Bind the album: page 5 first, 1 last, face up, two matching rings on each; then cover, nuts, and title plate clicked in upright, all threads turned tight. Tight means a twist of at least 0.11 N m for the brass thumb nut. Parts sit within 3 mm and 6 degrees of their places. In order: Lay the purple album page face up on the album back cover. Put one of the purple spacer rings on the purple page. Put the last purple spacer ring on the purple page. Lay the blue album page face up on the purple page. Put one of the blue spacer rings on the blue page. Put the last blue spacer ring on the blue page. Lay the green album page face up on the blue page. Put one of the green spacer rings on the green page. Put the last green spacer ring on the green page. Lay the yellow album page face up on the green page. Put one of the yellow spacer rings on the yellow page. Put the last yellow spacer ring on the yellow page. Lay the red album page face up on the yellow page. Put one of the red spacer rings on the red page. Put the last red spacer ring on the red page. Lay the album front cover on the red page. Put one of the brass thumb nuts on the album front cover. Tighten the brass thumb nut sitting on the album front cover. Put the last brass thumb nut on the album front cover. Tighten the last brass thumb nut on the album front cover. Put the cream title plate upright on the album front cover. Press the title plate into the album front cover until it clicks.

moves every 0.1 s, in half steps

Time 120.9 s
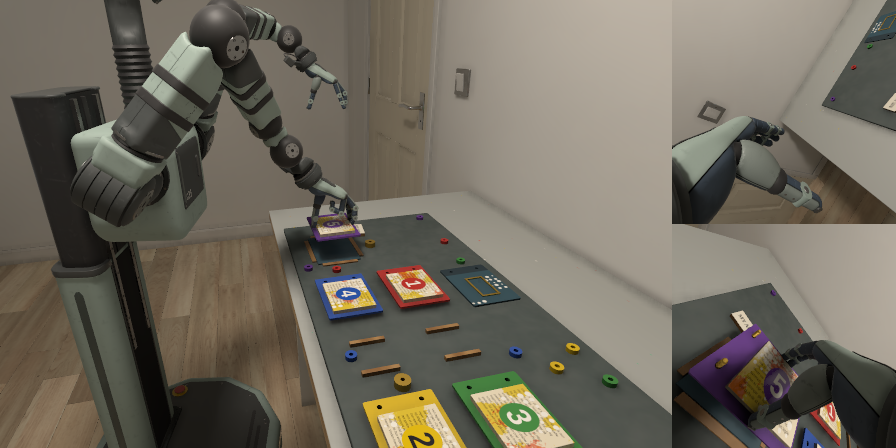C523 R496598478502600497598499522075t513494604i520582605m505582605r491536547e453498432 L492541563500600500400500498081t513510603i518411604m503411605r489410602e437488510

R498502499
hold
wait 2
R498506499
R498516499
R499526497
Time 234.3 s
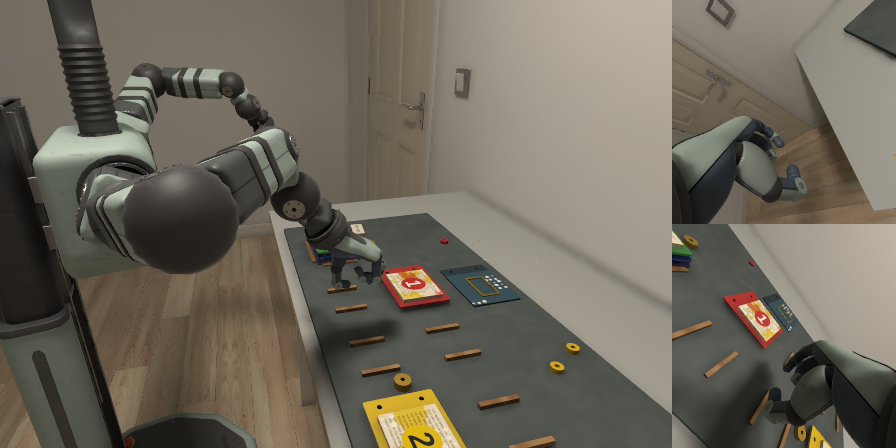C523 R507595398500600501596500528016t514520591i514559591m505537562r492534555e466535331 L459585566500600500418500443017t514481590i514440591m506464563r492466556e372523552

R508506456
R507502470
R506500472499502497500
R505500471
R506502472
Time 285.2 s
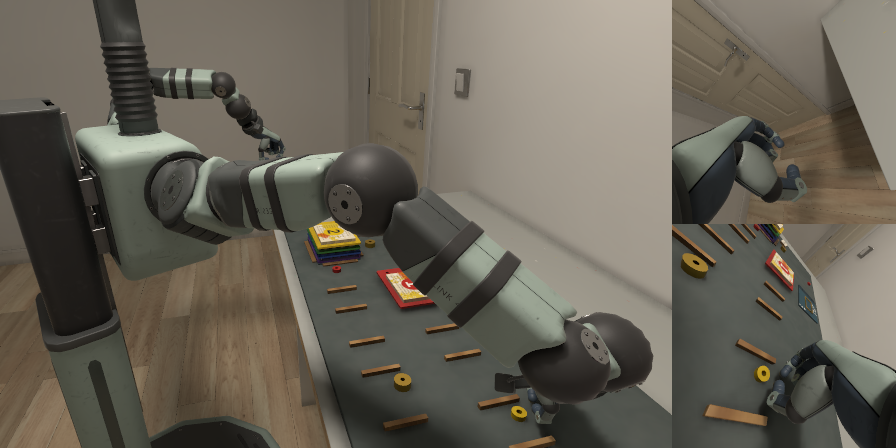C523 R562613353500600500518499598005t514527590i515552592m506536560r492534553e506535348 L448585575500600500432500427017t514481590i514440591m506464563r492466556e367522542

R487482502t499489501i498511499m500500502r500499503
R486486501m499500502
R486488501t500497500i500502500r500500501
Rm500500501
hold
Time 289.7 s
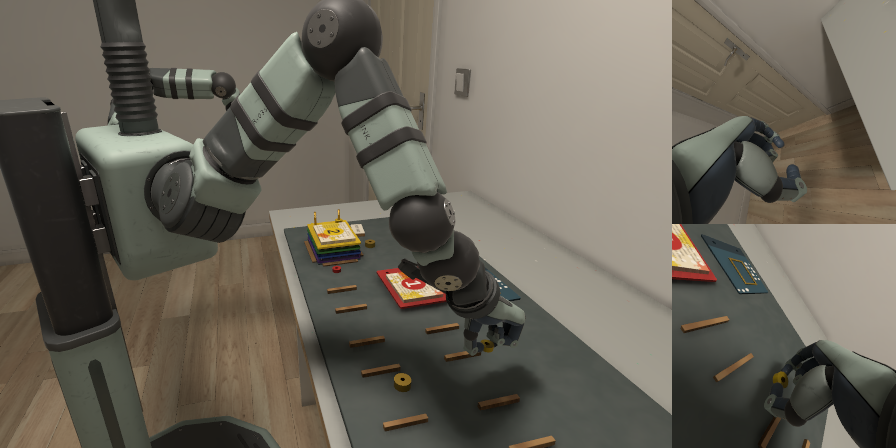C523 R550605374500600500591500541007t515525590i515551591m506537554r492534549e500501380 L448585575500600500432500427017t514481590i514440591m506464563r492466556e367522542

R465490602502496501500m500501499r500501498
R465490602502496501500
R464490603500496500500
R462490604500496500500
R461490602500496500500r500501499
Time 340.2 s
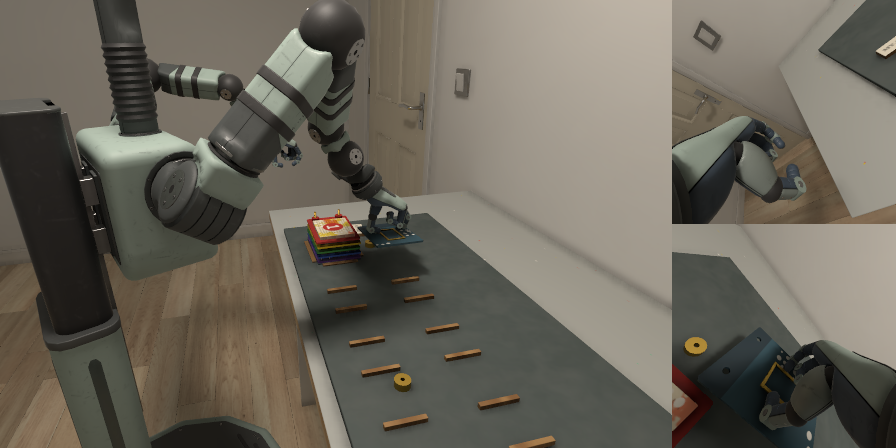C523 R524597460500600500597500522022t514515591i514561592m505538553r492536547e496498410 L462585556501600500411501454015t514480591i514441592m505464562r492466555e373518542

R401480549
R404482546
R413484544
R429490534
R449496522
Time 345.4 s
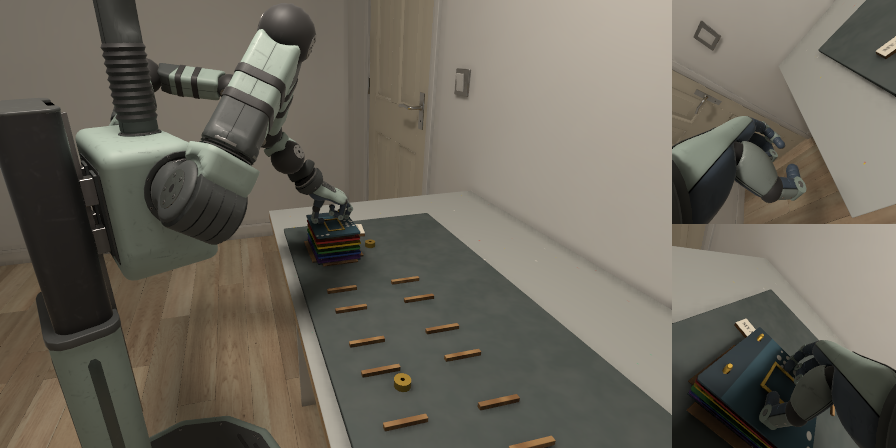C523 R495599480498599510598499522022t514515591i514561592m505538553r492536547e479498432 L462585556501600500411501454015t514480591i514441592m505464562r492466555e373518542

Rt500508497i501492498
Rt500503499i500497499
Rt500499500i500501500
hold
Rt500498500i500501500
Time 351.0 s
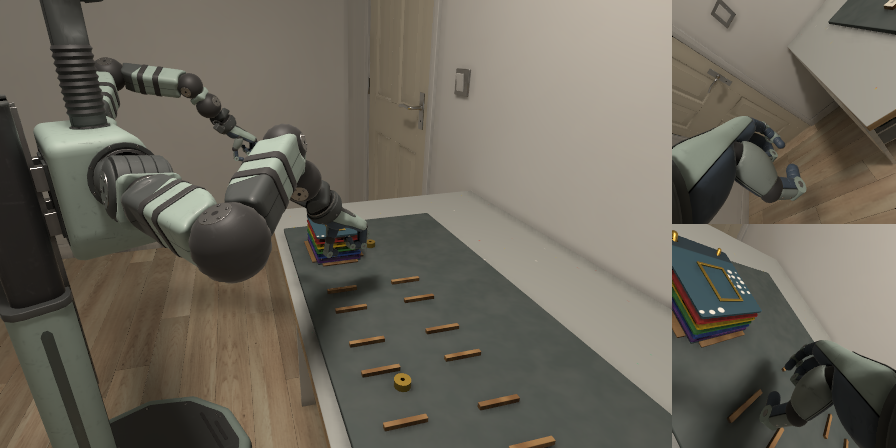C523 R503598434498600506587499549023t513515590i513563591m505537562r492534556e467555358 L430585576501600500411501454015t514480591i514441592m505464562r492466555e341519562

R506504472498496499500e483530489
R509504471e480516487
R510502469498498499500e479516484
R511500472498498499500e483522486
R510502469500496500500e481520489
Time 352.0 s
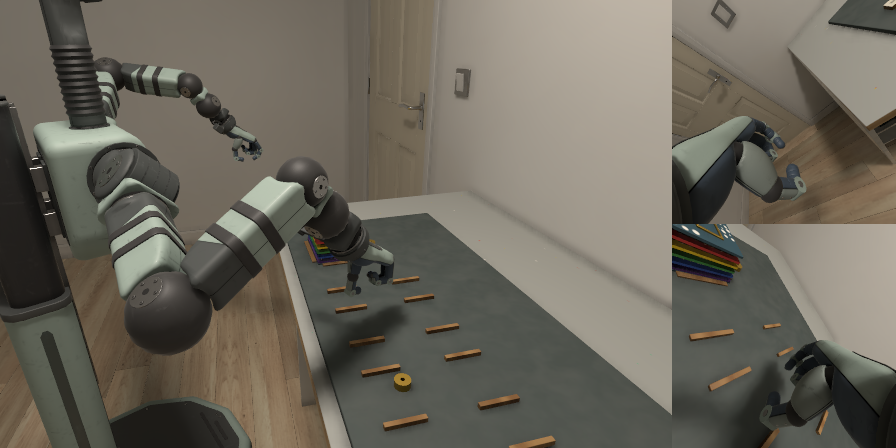C523 R512602406498600503581500558023t513515590i513563591m505537562r492534556e449570348 L429585576501600500411501454015t514480591i514441592m505464562r492466555e341519562

R527514392497488496500e452482476
R525516391496488498500e461468479
R524516393496488498500e475460484
R524516397496490498500e490460490
R524518406496490498500e504470497
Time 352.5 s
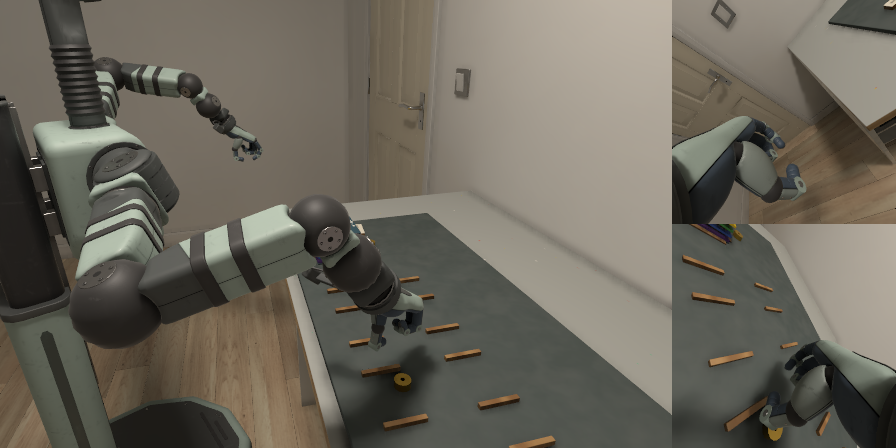C523 R519607377499600501575500566023t513515590i513563591m505537562r492534556e441562343 L429585576501600500411501454015t514480591i514441592m505464562r492466555e341518562

R518520425
R513522448
R507516470
hold
hold
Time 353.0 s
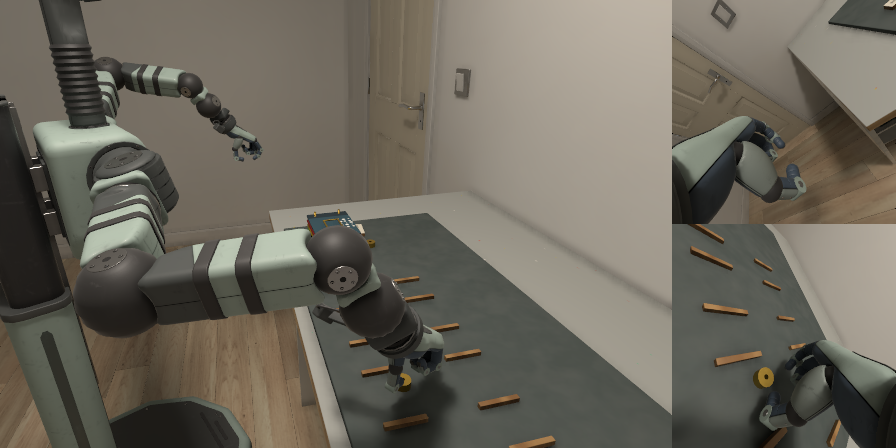C523 R522611365500600500573500568023t513515590i513563591m505537562r492534556e443560344 L430585576501600500411501454015t514480591i514441592m505464562r492466555e341518562

hold
hold
hold
R496498503
R495496504
hold
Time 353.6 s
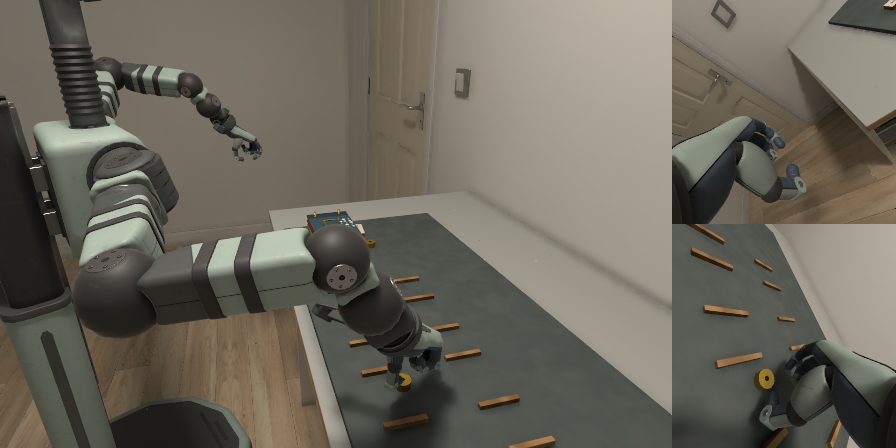C523 R522611366500600500573500568023t513515590i513563591m505537562r492534556e442560343 L429585576501600500411501454015t514480591i514441592m505464562r492466555e341518562

hold
hold
R494510506
R490522510
R488526509
R493524505t500501500i500499500
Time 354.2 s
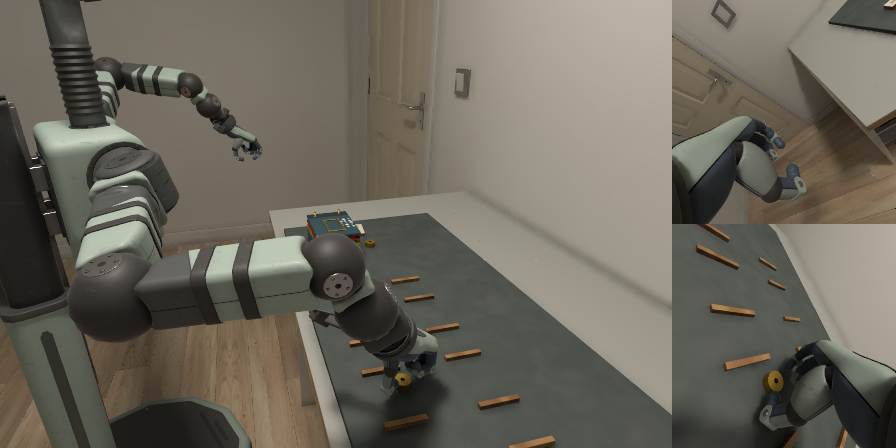C523 R521615367500600500573500568023t513515590i513563591m505537562r492534556e441561343 L429585576501600500411501454015t514480591i514441592m505464562r492466555e341518562

R496516503t501504500i501495500
R497508501
Rt500504500i500495500
Ri500495500
Rt500502500
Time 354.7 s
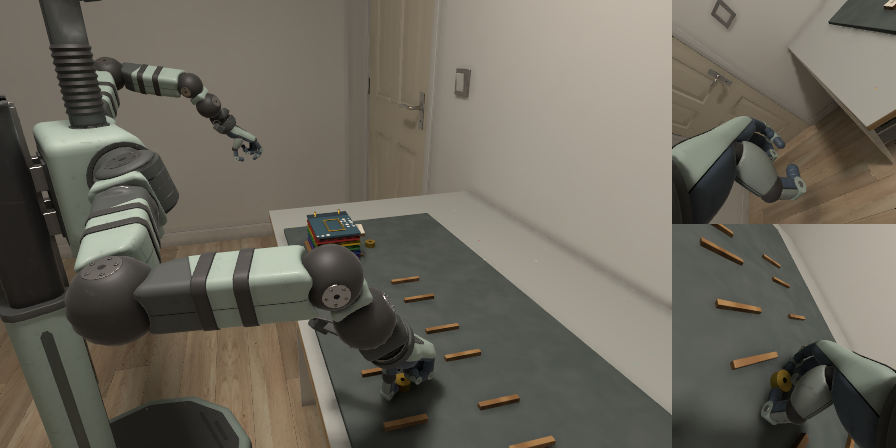C523 R521617368500600500573500568015t514520590i514557591m505537562r492534556e440562343 L429585576501600500411501454015t514480591i514441592m505464562r492466555e341518562

Rt500502500i500495500
Rt501503500i501495500
Rt500501500i500499500
Rt500502499i500499499m500500499r500500499
Rt500504498i500496498m500500497r500500497
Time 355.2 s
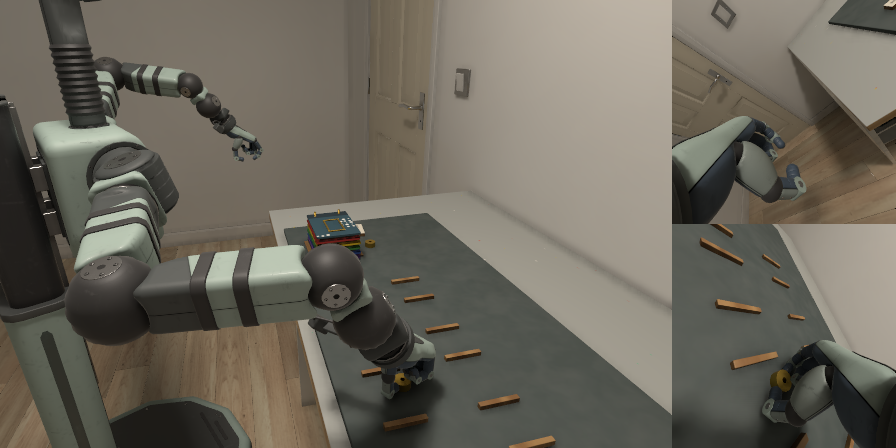C523 R521617368500600500573500568012t514521590i515554592m505537562r492534556e440562343 L429585576501600500411501454015t514480591i514441592m505464562r492466555e341518562

R499498502t500505498i501494497
R499486506m500500497
R496474516t500506498i501492497m500500497r500500498
R492458532r500500498
R489448549m500500497r500500498
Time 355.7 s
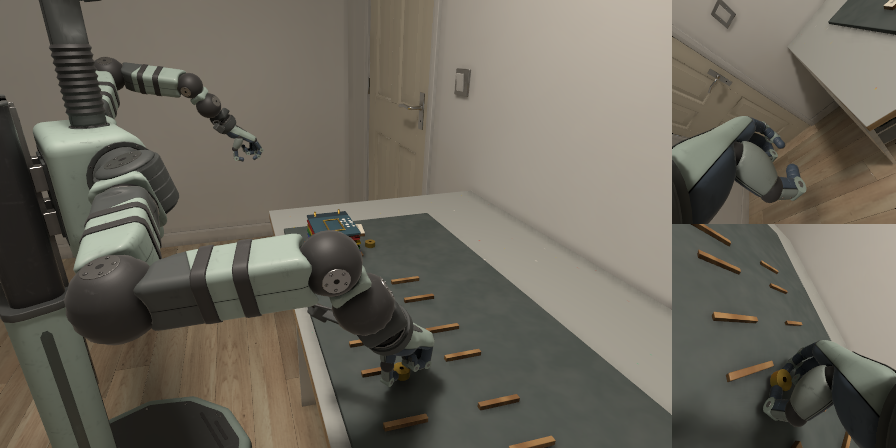C523 R520613371500600500573500568011t514523591i515554592m505537557r492534552e441561343 L430585576501600500411501454015t514480591i514441592m505464562r492466555e341518562

R487450570500492500500r500500498
R485458590500486500500
R484470601500480500500m500500498r500500498
R482480604500480500500
R481484606502478501500
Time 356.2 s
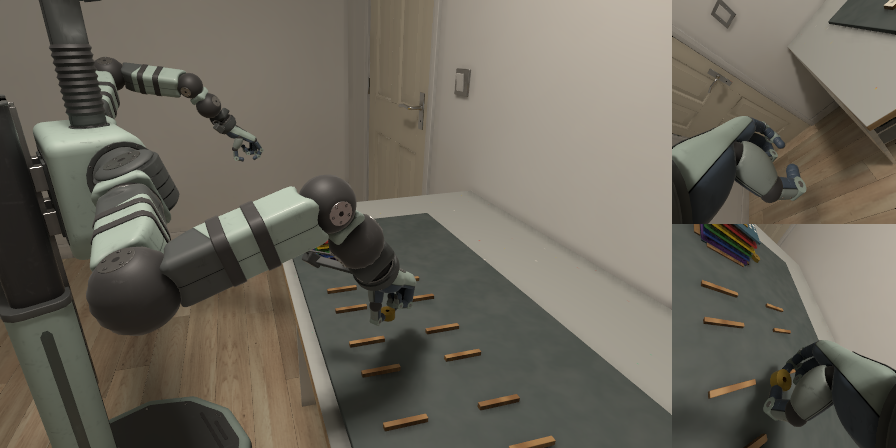C523 R517603393500600499564501577010t514523591i515554592m505537554r492534549e446560345 L429585576501600500411501454015t514480591i514441592m505464562r492466555e341518562

R481484606503478499500m500501499r500501498
R482486604501478498500
R482486604500478500500
R483484607500478500500
R483486607500478500500m500500499r500501500
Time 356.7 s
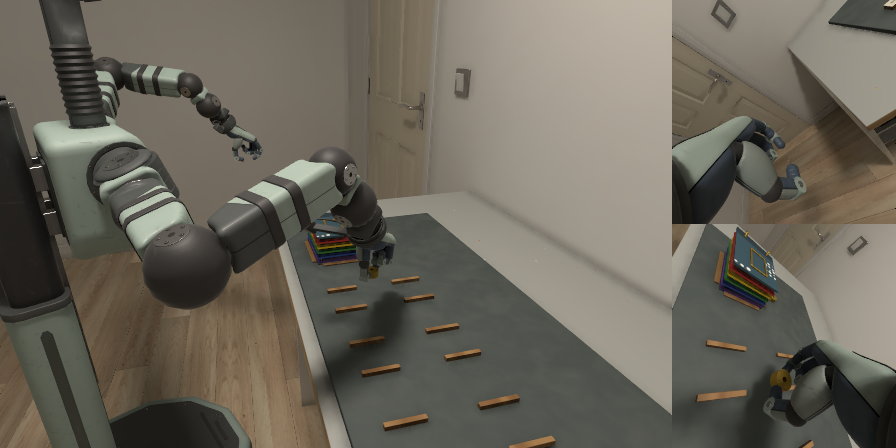C523 R513600421500600500548500588011t514523591i515554592m505538553r492535547e459556352 L429585576501600500411501454015t514480591i514441592m505464562r492466555e341518562

R482486604502480501500
R482486604502480501500
R482484604501478498500
R482484604501478498500
R482486604500478500500
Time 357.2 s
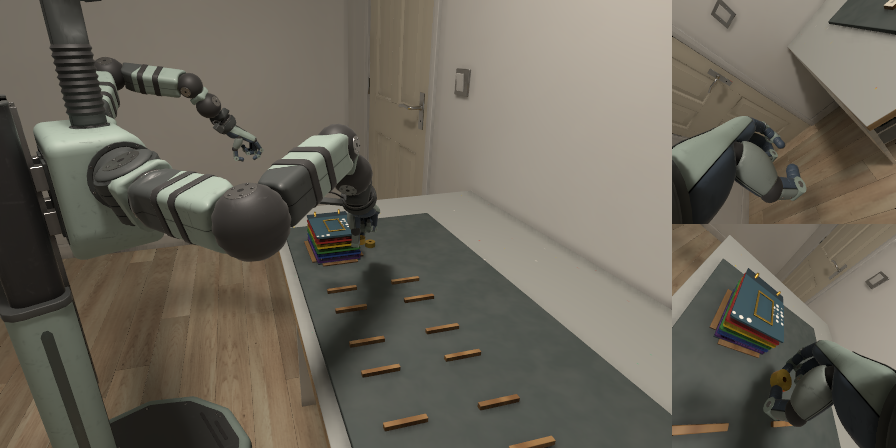C523 R509597449500600500530500595011t514523591i515554592m505538552r492536547e474549365 L429585576501600500411501454015t514480591i514441592m505464562r492466555e341518562

R482486604500478500500
R482486604500478500500e550482584
R482486604502478501500
R482486604502480501500
R485484603501480498500
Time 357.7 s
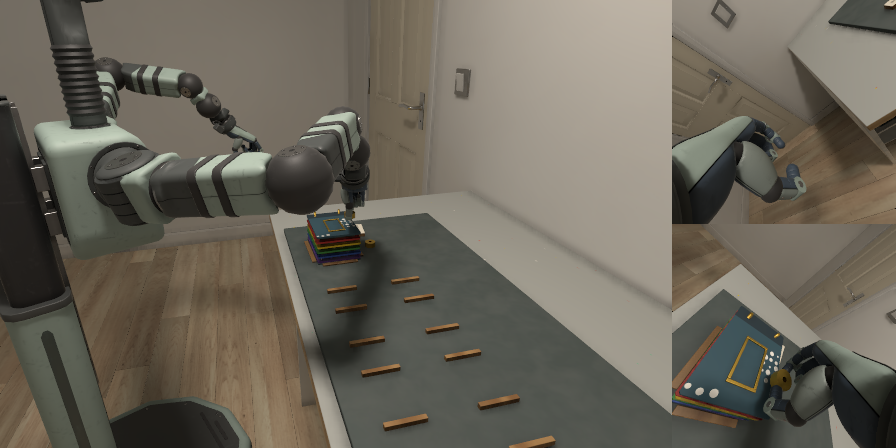C523 R505594476499600500511500599011t514523591i515554592m505538552r492536547e486543387 L429585576501600500411501454015t514480591i514441592m505464562r492466555e341518562

R484490596501484498500
R484496587
R489506567500498500500
R491512545
R495510522
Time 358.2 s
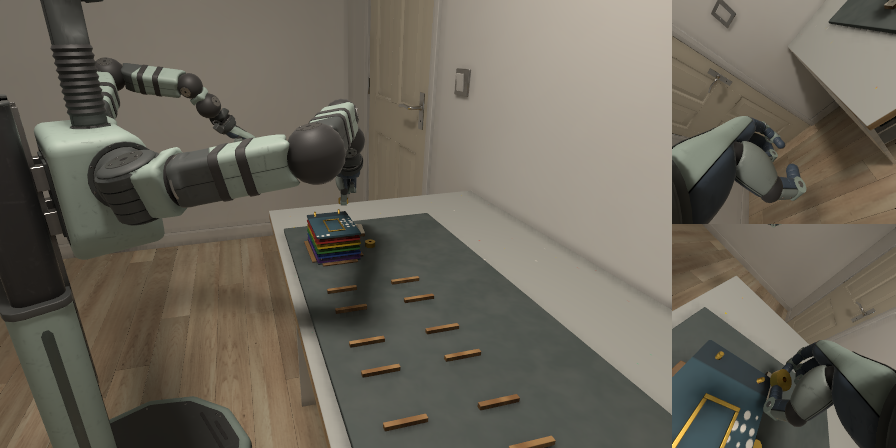C523 R503593496500600500504500600011t514523591i515554592m505538552r492536547e490540406 L429585577501600500411501454015t514480591i514441592m505464562r492466555e341518562

hold
hold
hold
hold
hold
R499498497
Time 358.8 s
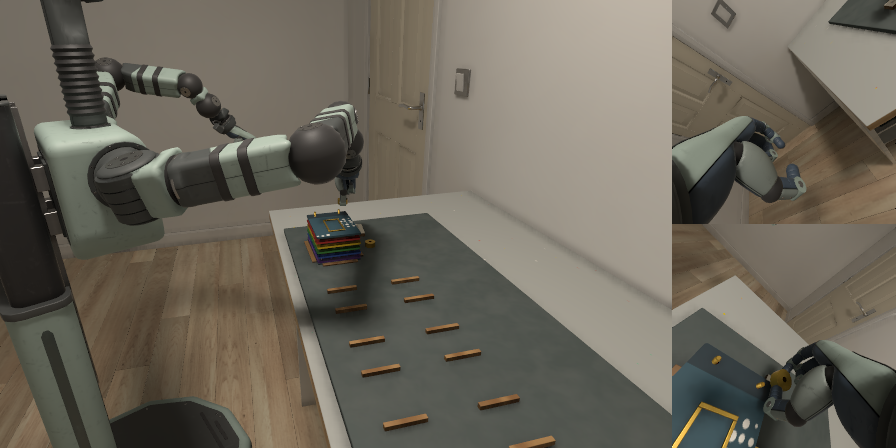C523 R502594498500600500504500600011t514523591i515554592m505538552r492536547e490540407 L429585576501600500411501454015t514480591i514441592m505464562r492466555e340518562

R500498496
hold
hold
hold
R494502494
R489504492
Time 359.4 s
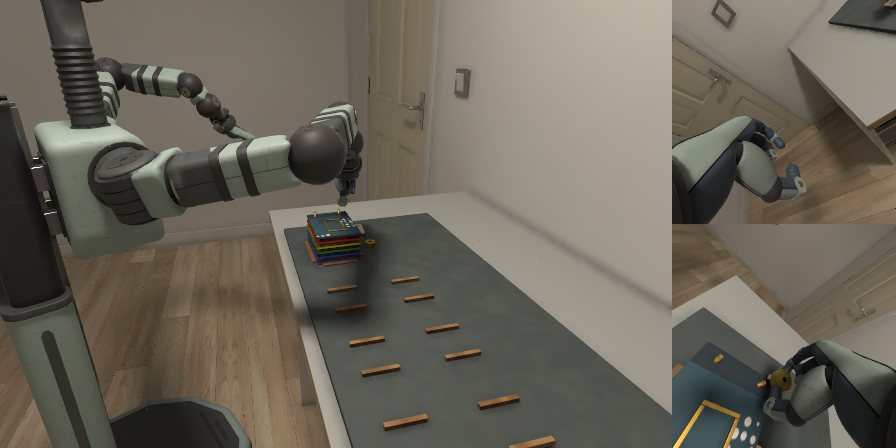C523 R502595497500600500504500600011t514523591i515554592m505538552r492536547e490540406 L429585576501600500411501454015t514480591i514441592m505464562r492466555e341518562

R486506488
R488506489
R490506493
R495506497
R498506499
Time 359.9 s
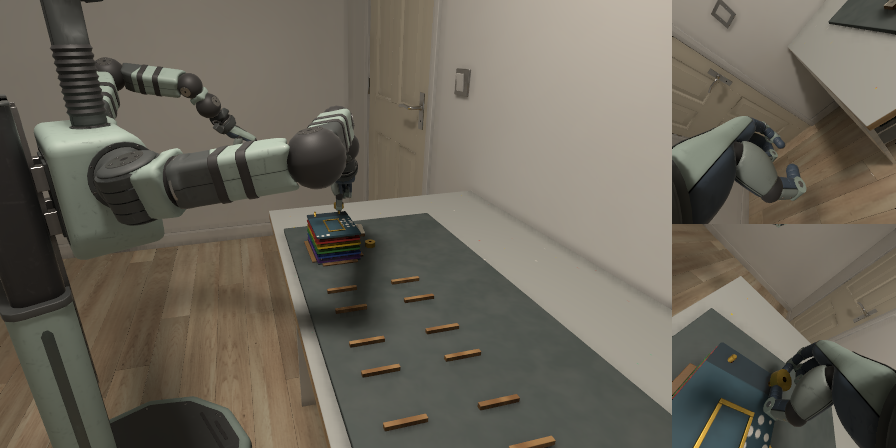C523 R500597495500600500504500600011t514523591i515554592m505538552r492536547e490541404 L429585576501600500411501454015t514480591i514441592m505464562r492466555e341518562

R499506497
R499504497
R499504497
hold
R500502500
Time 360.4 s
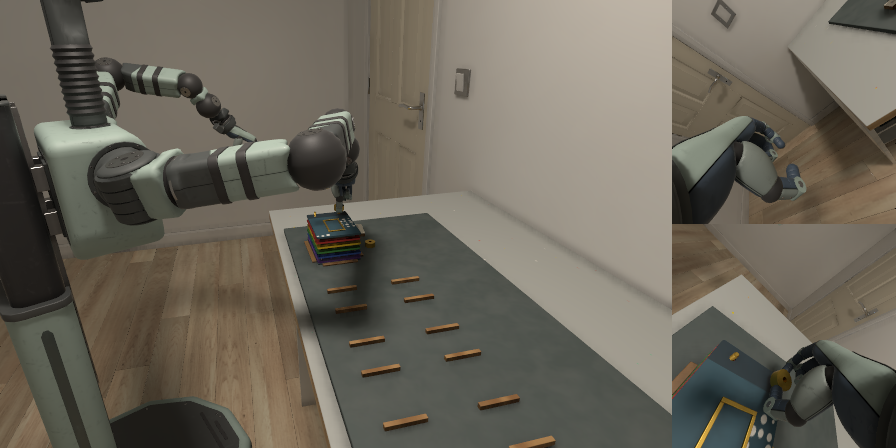C523 R500598495500600500504500600011t514523591i515554592m505538552r492536547e490541404 L429585576501600500411501454015t514480591i514441592m505464562r492466555e341518562

R498502499
R496502498
R496502498
R498502499
hold
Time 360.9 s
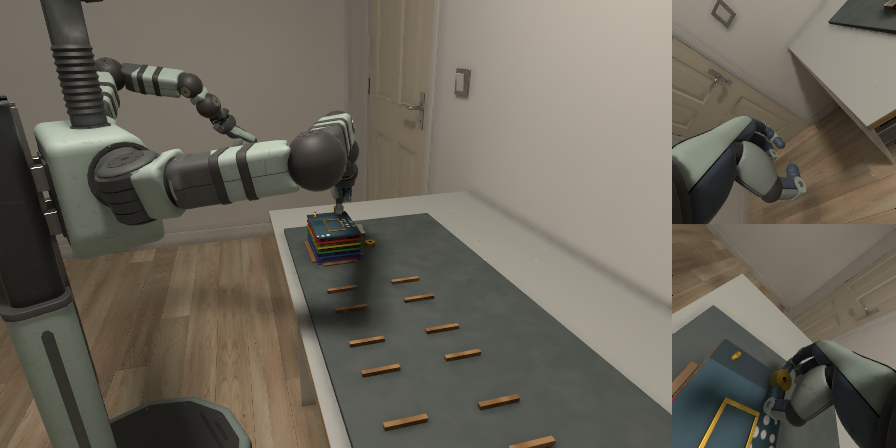C523 R500599495500600500504500600011t514523591i515554592m505538552r492536547e490542404 L429585576501600500411501454015t514480591i514441592m505464562r492466555e341518562

hold
R499498497
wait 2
R498500499t499504498i501493497
R498502499i501494497
Rt500503499
R498502499i501494498m500500501
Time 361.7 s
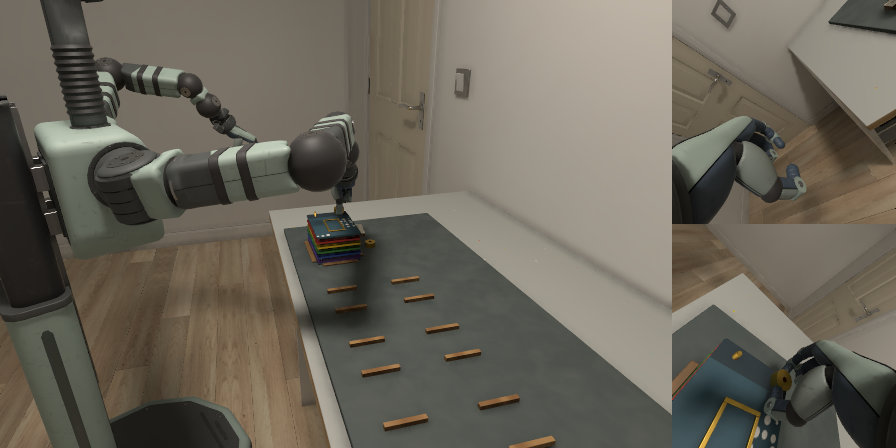C523 R500599495500600500504500600011t514523591i515554592m505538552r492536547e490542404 L429585576501600500411501454015t514480591i514441592m505464562r492466555e341518562

R498500499501514498500e502510501
R496500498500530500500i501495498
R496502498500550500500m500500501r500500501
R498502499500562500500t501502499
R496500498500556500500i501496498m500500501
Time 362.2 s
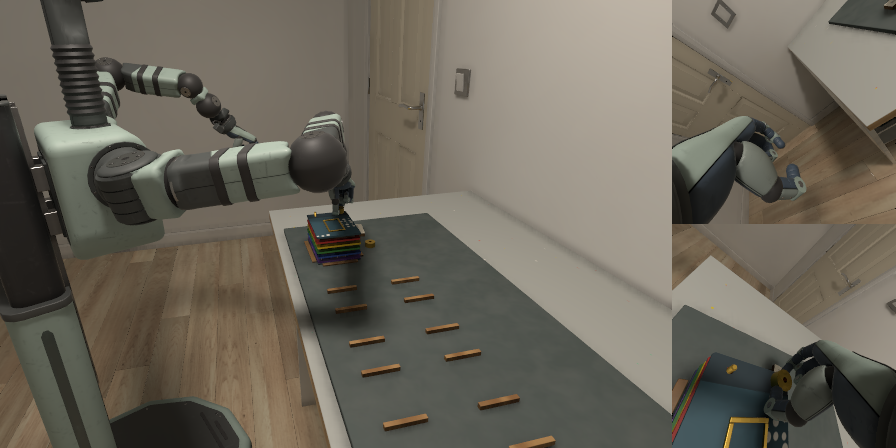C523 R500599495500600500535500594011t513523591i515554592m505538554r492536548e491542405 L429585576501600500411501454015t514480591i514441592m505464562r492466555e341518562

R496500498500542500500t500502499i500497499
R498502499500524500500t500501500i500499500
Rt500499500i499500500m500500499
Ri500501500
Rt500499500
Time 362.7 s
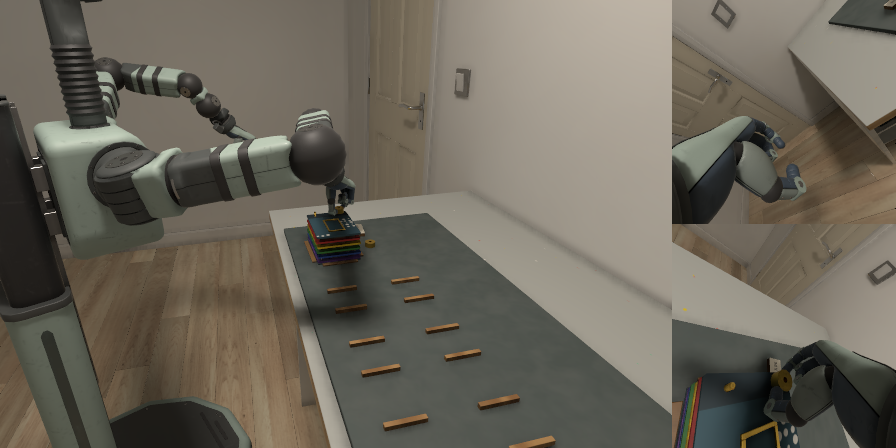C523 R500599495500600500553500585012t513522591i514555592m505538554r492536548e491540408 L429585576501600500411501454015t514480591i514441592m505464562r492466555e341518562

Rt500498500i500501500
Rt500496500i500503500
Rt499493500i499507500m500499503r500499502
Rt500495500m500499506r500499504
Rt500499500m500499506r500498505
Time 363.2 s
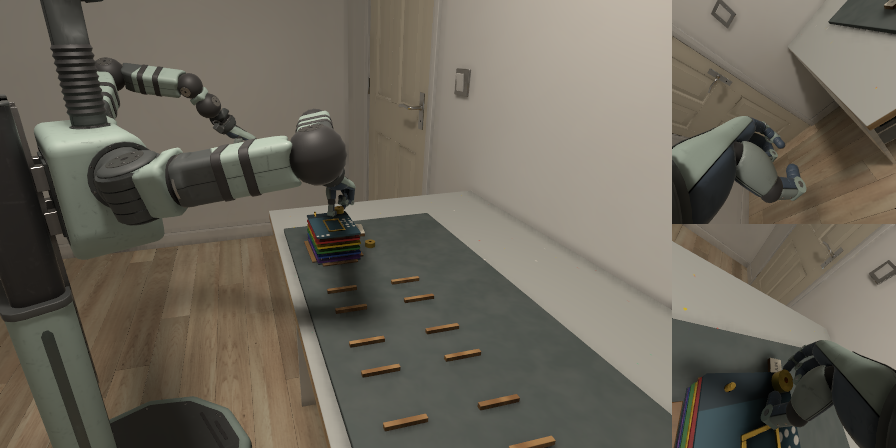C523 R500600495500600500553500585021t513515591i514561592m505537556r492535550e491540408 L429585576501600500411501454015t514480591i514441592m505464562r492466555e341518562

Rt501501500m500500505r500499504
Rm500500503r500499503
Rm500500502r500500502
hold
Rm500500501
R499498497500496500500t500498500i500501500
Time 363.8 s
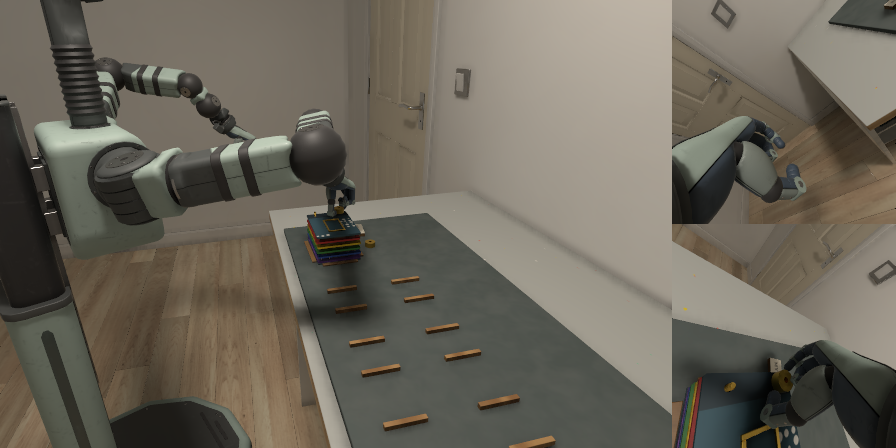C523 R500600495500600500552500585021t513516591i513563592m505536562r492534555e491540408 L429585576501600500411501454015t514480591i514441592m505464562r492466555e341518562

R499496497500476500500
R499496497500450500500e501516478
R499498497500418500500
R499498497500394500500
R501498498501380498500
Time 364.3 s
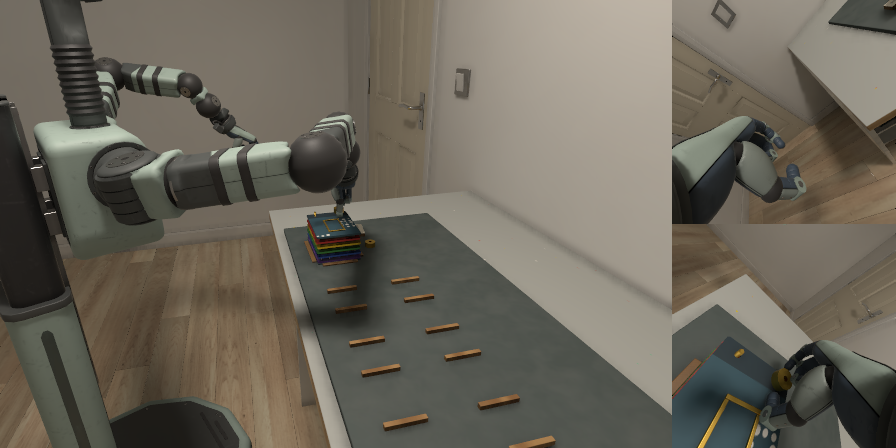C523 R500599495500600499491501600023t513515591i513563592m505536562r492534555e491542405 L429585576501600500411501454015t514480591i514441592m505464562r492466555e341518562

R498498499501378498500e500480575
R496500500501380498500
R494500499500384500500
R497496501500404500500
R497492501501428498500e457456609
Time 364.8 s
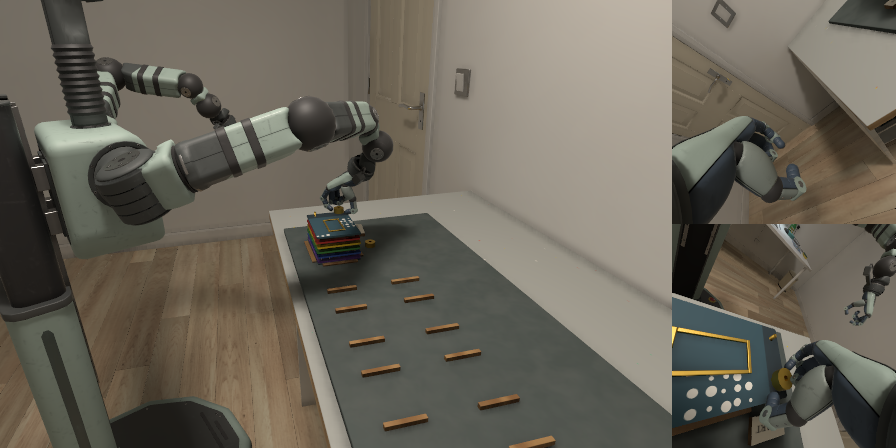C523 R500600496500600500413500549023t513515591i513563592m505536562r492534555e486533432 L429585577501600500411501454015t514480591i514441592m505464562r492466555e341518562

R497494496501458498500e472476560
hold
hold
hold
hold
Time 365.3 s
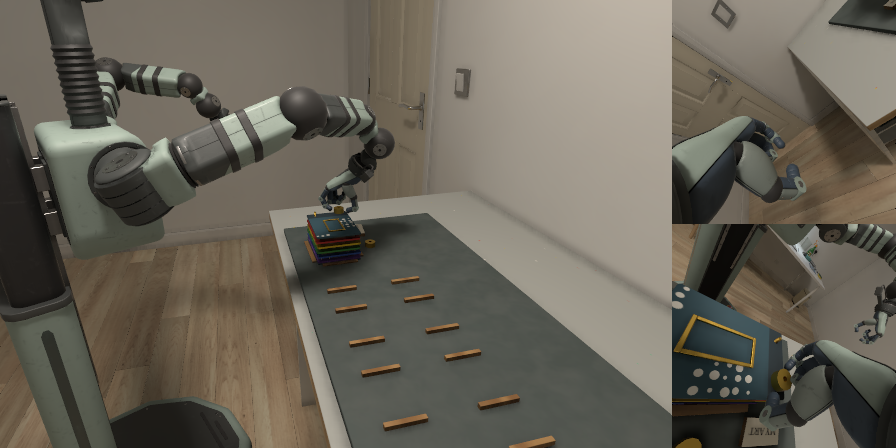C523 R500599495500600500407500538023t513515591i513563592m505536562r492534555e483529439 L429585576501600500411501454015t514480591i514441592m505464562r492466555e340518562

hold
hold
R497500496
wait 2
R496500498500474500500t500501500i500499500e483492532
R496500498500446500500t500502499i500497499
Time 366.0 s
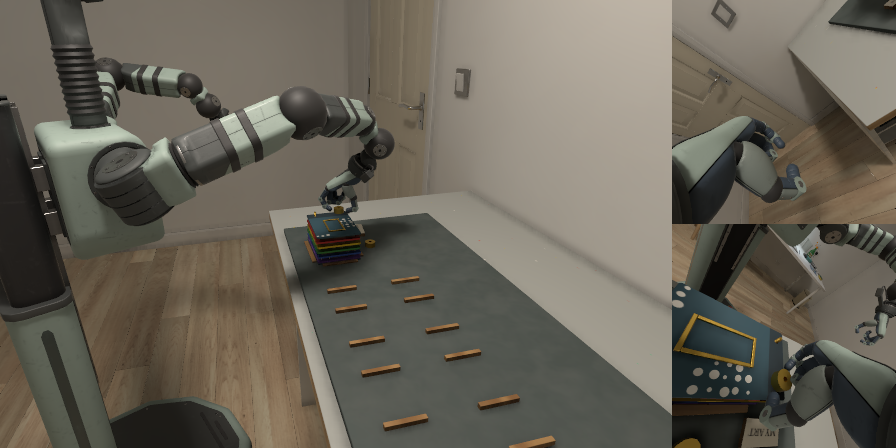C523 R499600495500600500405500532023t513515591i513563592m505536562r492534555e482529440 L429585576501600500411501454015t514480591i514441592m505464562r492466555e340519562

R496498498500418500500t500505499i501495498m500500498r500500499
R498498499500398500500t500501500i500500499m500500501r500500501e451510585
R498498499499386497500i500502500m500500501
R498498495499384497500r500500501e462514557
R498498495500384500500i500501501e470518543
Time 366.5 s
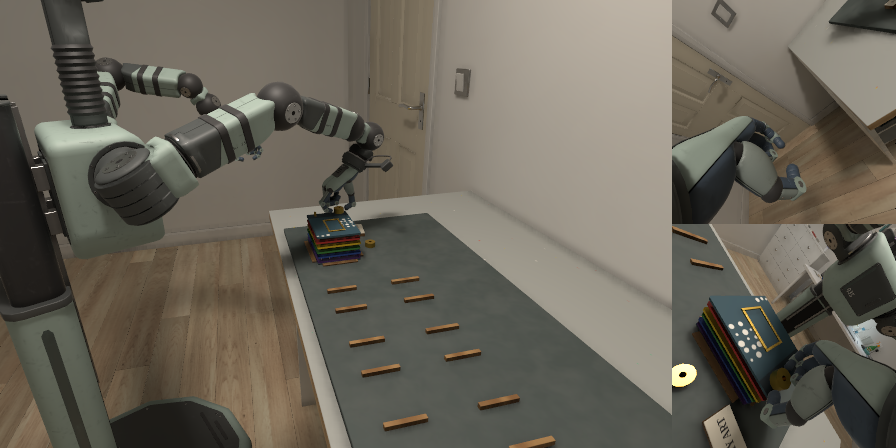C523 R499599496500600500416500446021t513517591i514562591m505536563r492534556e470529459 L429585577501600500411501454015t514480591i514441592m505464562r492466555e340518562

R499500493500386500500
R500500496500400500500t500501500i500499500e458502539
R499498497500422500500t500504499i500496499m500500499r500500499e470504529
R497500496500452500500t500502500i500498500m500501500r500500499
Rt500502500i500498500m500500499
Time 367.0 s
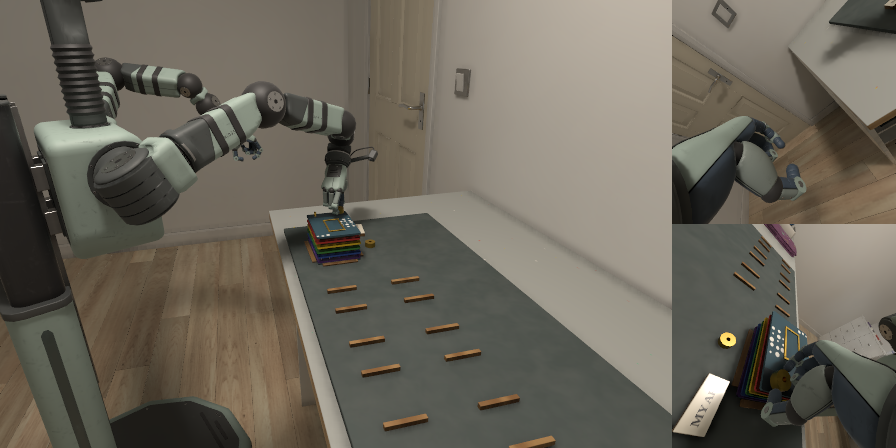C523 R499599495500600500478500402017t513519590i514560591m505537562r492534555e461529468 L429585577501600500411501454015t514480591i514441592m505464562r492466555e340518562

Rt500498500i500500501m500500501r500500501
Rt500499500i500501500r500500501
Ri500499500
R499498497t501504500i501496500e509510496
Ri501495500m500500499e512512495
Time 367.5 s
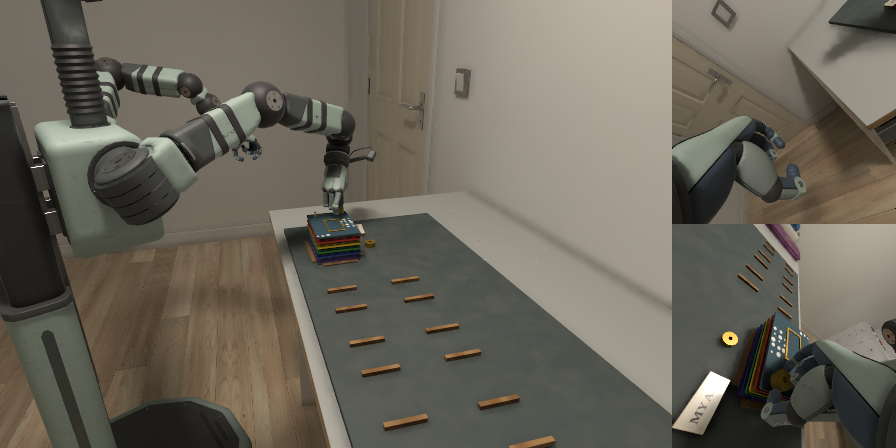C523 R499599495500600500479500402017t514518590i514559591m505537563r492534556e461529468 L429585577501600500411501454015t514480591i514441592m505464562r492466555e341518562

Rt501504500i501495500
Rt500503500i499500500
R499498497t500501500
Rt500500499i500497499r500500499
Rt500502499i501494498m500500498r500500498
Rt500504498i501492497m500500497r500500497
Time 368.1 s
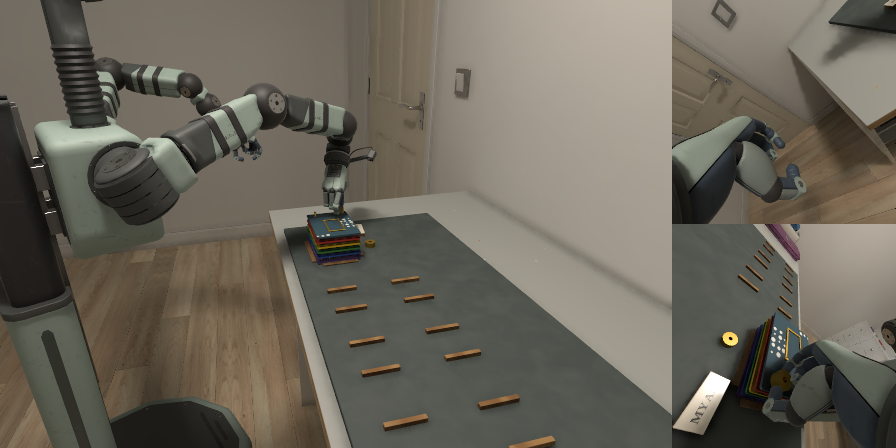C523 R499599495500600500479500402012t514522590i514556592m505537562r492534555e462530467 L429585577501600500411501454015t514480591i514441592m505464562r492466555e340518562

hold
Rt500506498i501493497m500500497r500500498
R499498497500516500500r500500498
R499498497500540500500t500504499i501494498m500500497r500500498
R499498497502574501500t501502499i501496499r500500498
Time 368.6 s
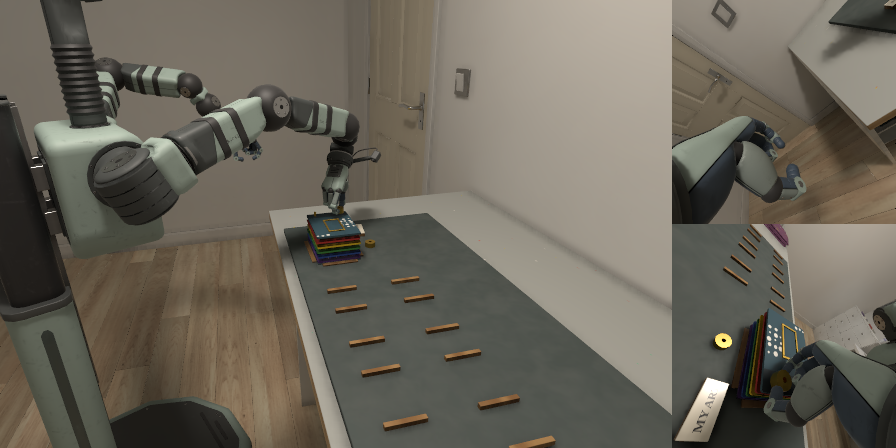C523 R499599496500600500461500408011t513523590i514555592m505537557r492534551e465530466 L429585577501600500411501454015t514480591i514441592m505464562r492466555e340518562

R497500496502602501500m500500498r500500498
R497500496502616501500r500501499
R497500496500620500500
R497498496500622500500i500496499
R497498496502622501500m500500501
